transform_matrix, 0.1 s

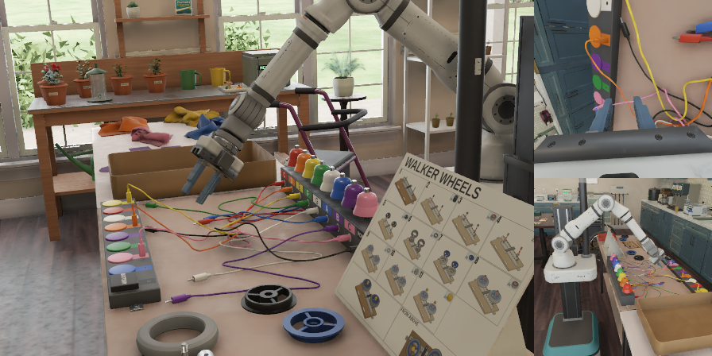R 133 697 907, -25 63 -74, 22 -71 -67, 33. Base. Camera -1252 827 1302, 95 -20 -26, -22 -97 -4
matrix: 0.945 0.216 -0.246 0.133 0.325 -0.708 0.627 0.697 -0.039 -0.673 -0.739 0.907; gripper: 0.033
base: 0.000 0.000 0.000

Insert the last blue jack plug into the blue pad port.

matrix: 0.945 -0.209 -0.251 0.169 -0.004 -0.776 0.631 0.675 -0.327 -0.595 -0.734 0.908
